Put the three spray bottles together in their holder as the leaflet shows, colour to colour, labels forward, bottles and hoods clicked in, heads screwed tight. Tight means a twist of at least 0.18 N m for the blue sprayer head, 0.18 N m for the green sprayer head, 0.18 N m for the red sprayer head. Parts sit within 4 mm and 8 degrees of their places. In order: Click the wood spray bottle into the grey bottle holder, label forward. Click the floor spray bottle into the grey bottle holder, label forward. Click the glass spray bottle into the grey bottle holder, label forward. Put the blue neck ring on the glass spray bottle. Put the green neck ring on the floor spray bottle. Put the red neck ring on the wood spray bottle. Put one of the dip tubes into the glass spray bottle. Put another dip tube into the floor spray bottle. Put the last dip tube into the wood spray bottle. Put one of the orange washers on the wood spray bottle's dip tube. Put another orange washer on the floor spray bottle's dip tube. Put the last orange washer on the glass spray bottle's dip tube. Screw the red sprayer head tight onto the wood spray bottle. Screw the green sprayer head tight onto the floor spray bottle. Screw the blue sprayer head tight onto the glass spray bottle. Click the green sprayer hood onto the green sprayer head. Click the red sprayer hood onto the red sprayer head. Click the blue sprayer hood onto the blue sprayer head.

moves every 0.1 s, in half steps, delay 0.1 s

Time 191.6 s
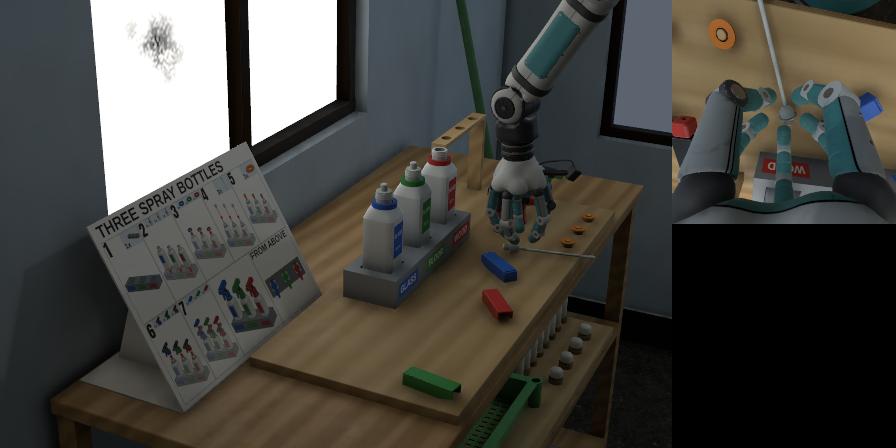C523 R585705715509600500406508466039t500473647i526491647m516522646r484522647l474492647e623563671

R482492503500470519500
R491496501501482511500
hold
hold
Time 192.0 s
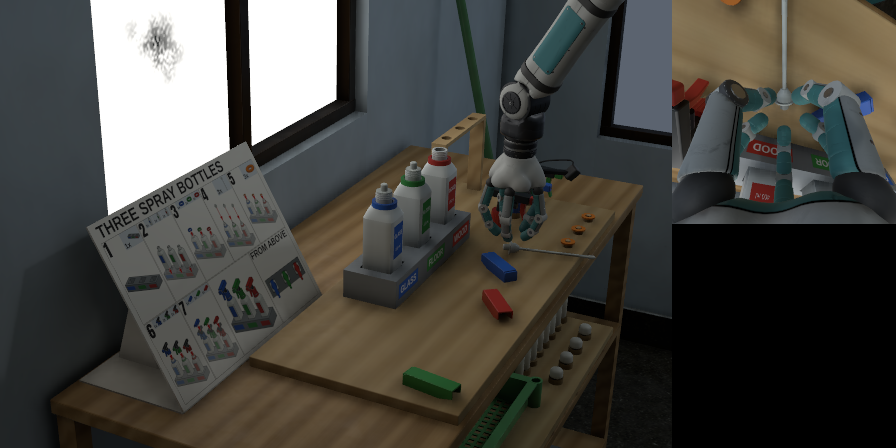C523 R581704716498600501414499449039t500473647i526491647m516522646r484522647l474492647e626561670

hold
R501516498
R501532498497500501500
R500536500
R500530500500500500500
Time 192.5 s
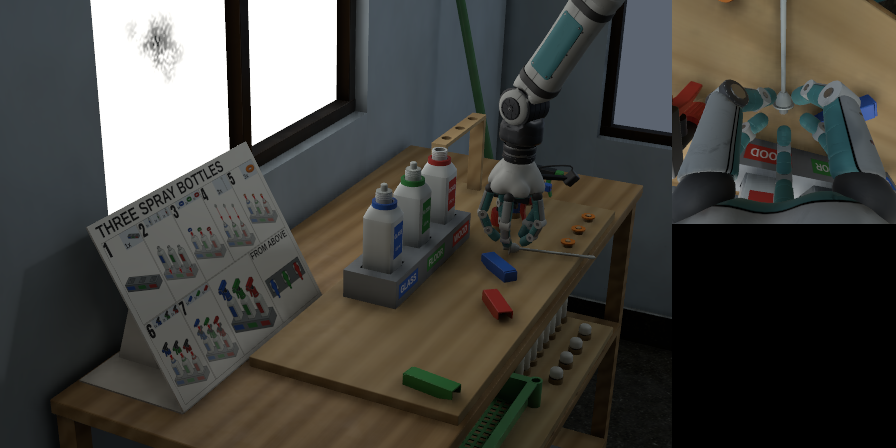C523 R581708715498600500414498449039t500473647i526491647m516522646r484522647l474492647e624564672

R503518499
hold
hold
Rt500502500i499501500m499499500r501498500l502501500
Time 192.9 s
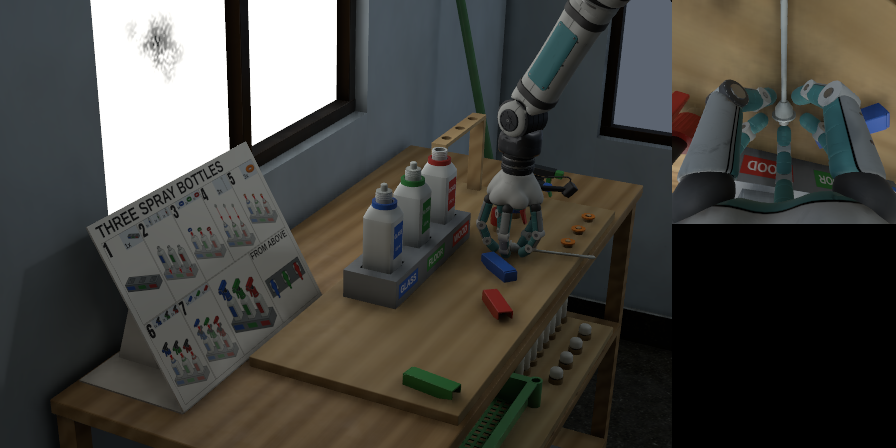C523 R581713716498600500414498449039t500473647i526491647m516522646r484522647l474491647e622566674

Rt500506500i495502500m497496500r503495500l505502500
Rt500509500i492503500m495493500r505493500l508503500
Rt500511500i490503500m494492500r507491500l510503500
Rt500506500i495502500m497496500r504495500l506502500
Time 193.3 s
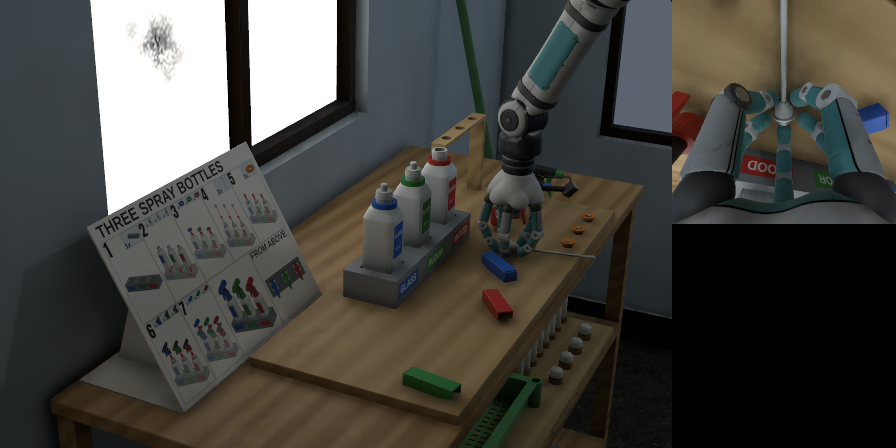C523 R581713716498600500414498449027t500480647i521493647m513518647r487517647l479493647e622566674

Rt500500499i500500499m500500499r501499499l506502499
Rt500505497i494502497m497495497r504494496l504501498
Rt500509495i489503494m494491495r507490494l508502495
Rt500512494i484505492m492488493r509487492l512503493
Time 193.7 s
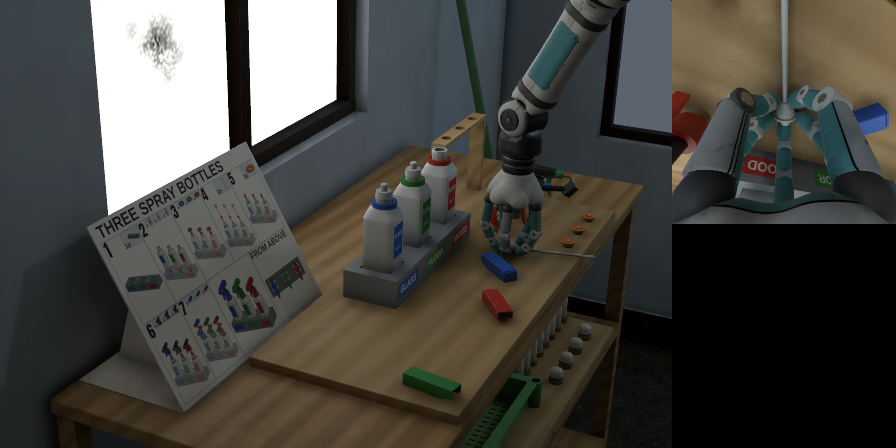C523 R581713716498600500414498449024t500481647i521494647m512517647r488516648l483495647e622566674

Rt500511495m493489494
Rl510502495
Ri485504493m499492497
Rl510501495
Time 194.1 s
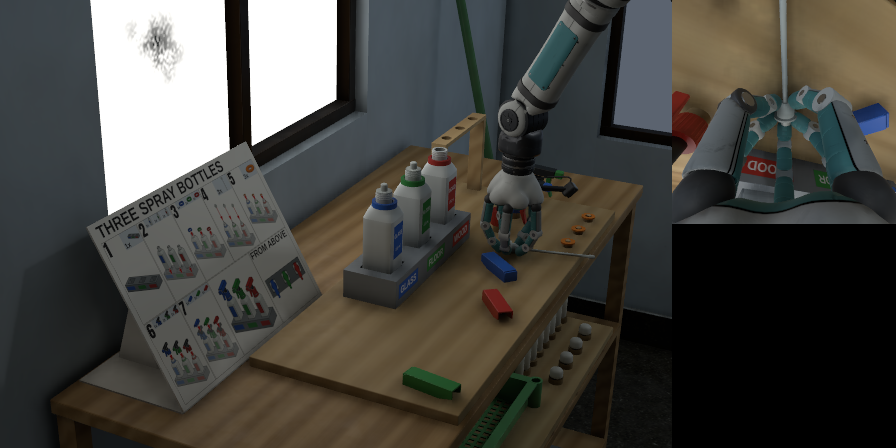C523 R581713716498600500414498449019t500482647i520494647m508514645r489516647l484496646e622566674

hold
hold
R500476500m500491497r507487493
R497448501505502504500
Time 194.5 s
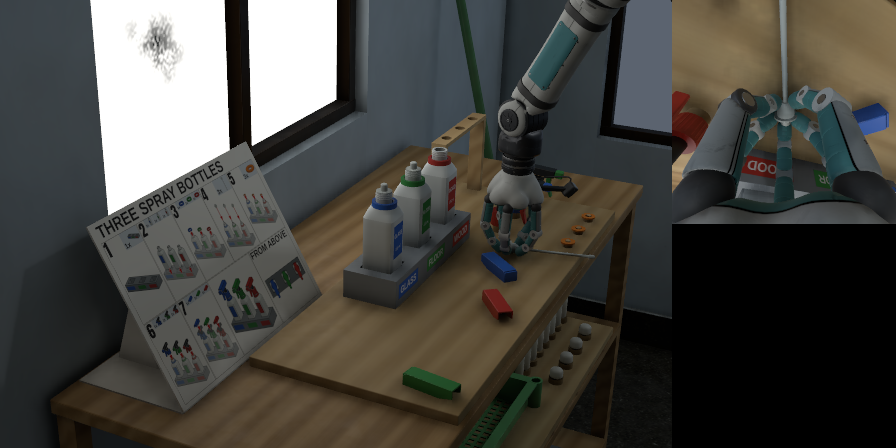C523 R581713716498600500414498449020t500482647i520494647m508514645r489516647l484496646e622566674

R486418504516508515500
R475398507527514527500
R468386509532518537500
R465380512534518544500m501491496r506488493l510500495
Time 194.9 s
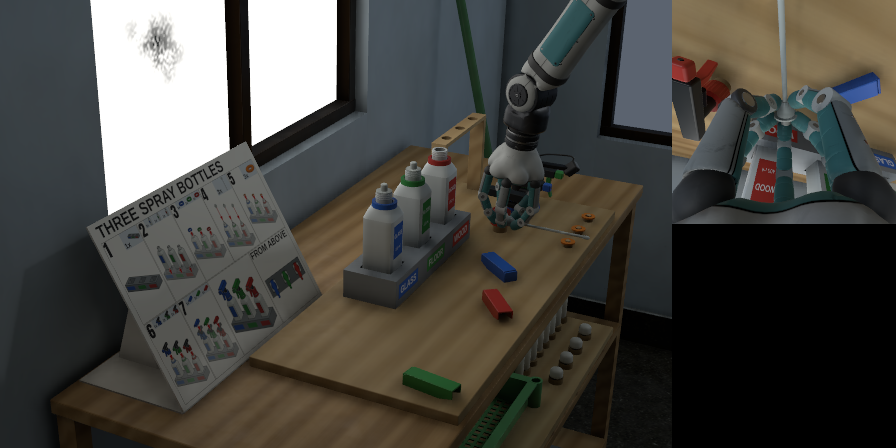C523 R577696717487598512412494454019t500482647i520493647m508514646r490515647l484496646e630555664

R462380515535518549500
R460382515534518552500
R460382515531518556500i484505491m502492497r505488494l509500495
R460382515528516559500
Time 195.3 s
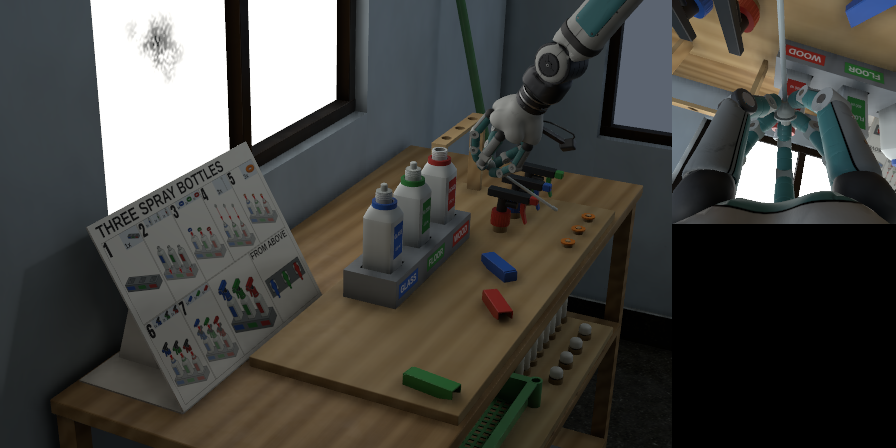C523 R567669721457581540412473462019t500482647i520493648m509513645r490515647l485495646e644544648

R458382514527512561500
R457384516525510562500
R455390517522510565500
R455402517519508569500
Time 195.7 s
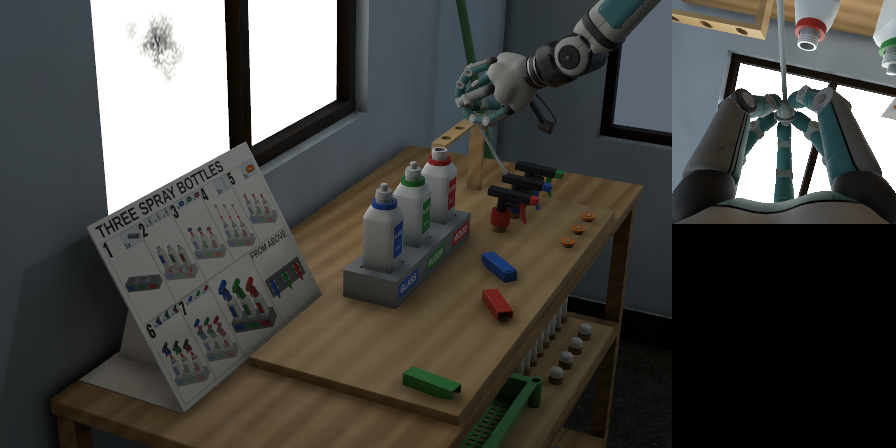C523 R556639725431540561431439462019t500482647i520493647m509513645r490515647l485495646e651541641

R462444515511504558500t500512494r504488494l509499496
R472486510503502543500
R486502506499500523500
hold
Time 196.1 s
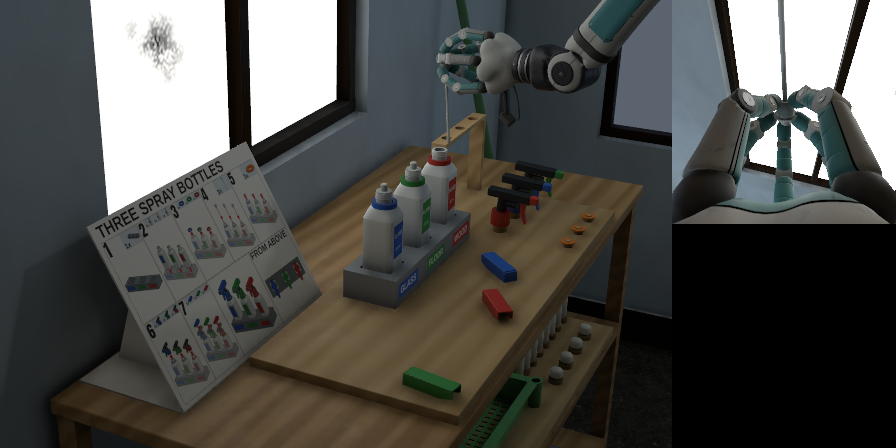C523 R549628728425509565455421459019t500482647i520493647m509513645r489515647l484495646e645543646

hold
hold
hold
hold
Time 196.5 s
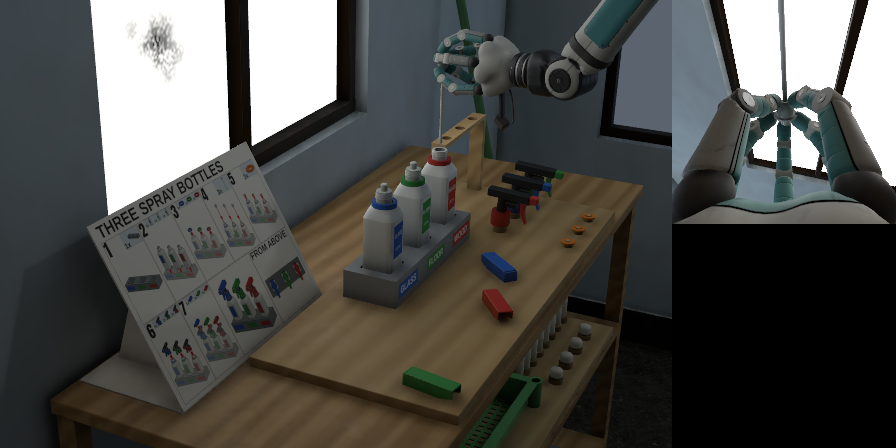C523 R548628728424507565457419459019t500482647i520493647m509513645r489515647l484495646e644544647

Ri483505491m502493498l509498496
R504498501499500502500
hold
hold
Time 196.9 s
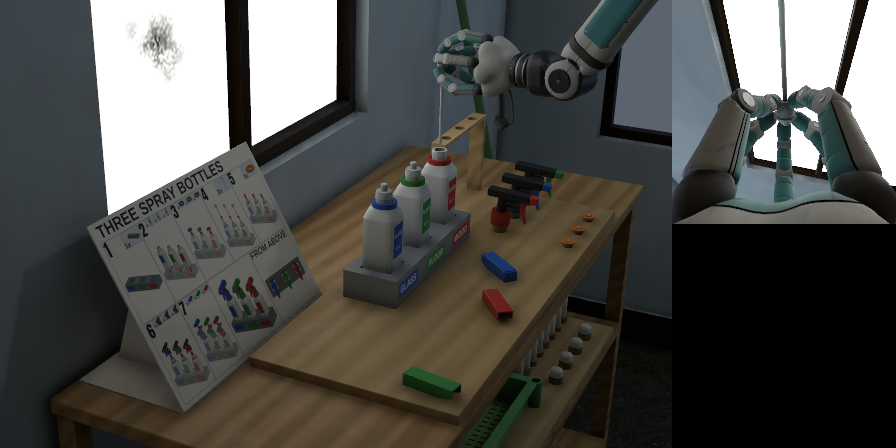C523 R548628728424507565458419459019t500482647i520493647m509514645r489515647l485495646e644544647

Rr503489495
hold
R502508501
R504524501496502501500
R505542504493502502500
R504558501
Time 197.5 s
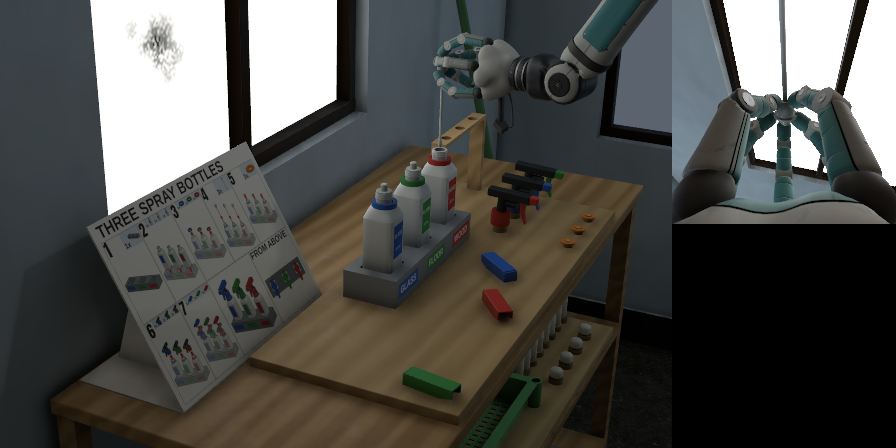C523 R548631729425508565458418461020t500482647i520493647m509514645r489515647l485495646e642544648

R502570501
R502576501
R502574501
R504568499
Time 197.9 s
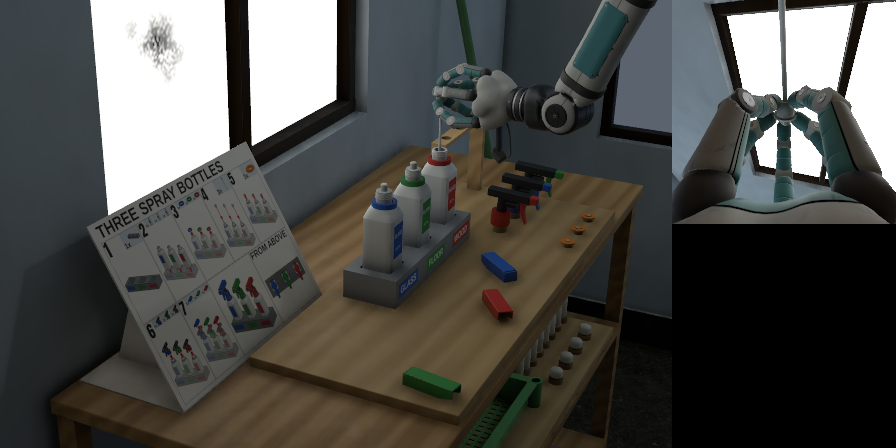C523 R548646729425508565458417462020t500482647i520493647m509514645r489515647l485495646e632551657

R504560499
R503552499
R503536499
R503516499t501513493i482505490
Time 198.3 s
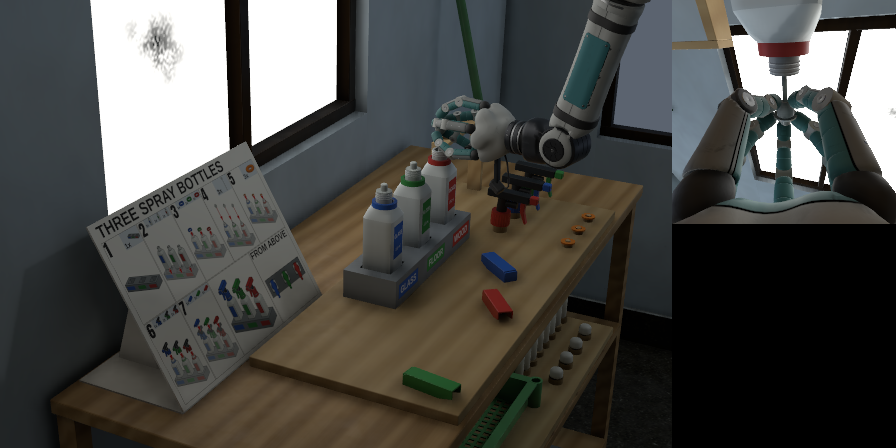C523 R548660729425508565458417462020t500482647i520493647m509514645r489515647l485495646e623560664

hold
hold
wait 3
R502496501
hold
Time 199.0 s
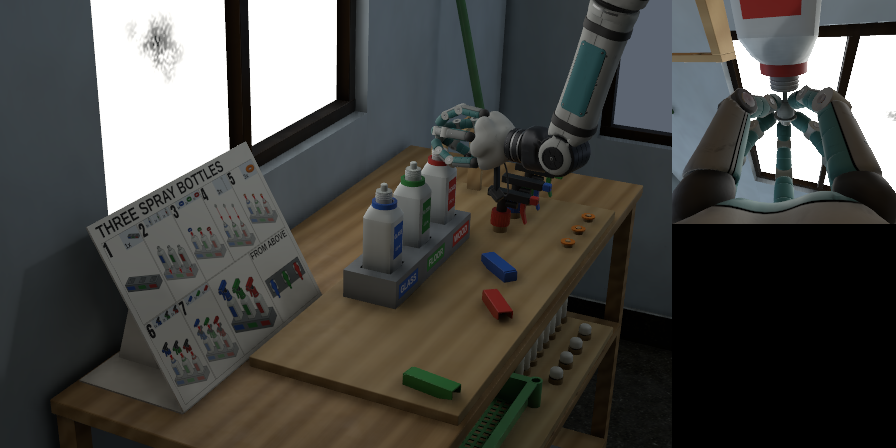C523 R548662729425508565458417462020t500482647i520494647m509514646r489515647l484495646e622561665

hold
R503498499
hold
Rt500507497i491502496m501496499r501494498l504499499
Rt500499500i499500500m500499500r500499500l501500500
Ri501500500m501500500r500501500l499500500
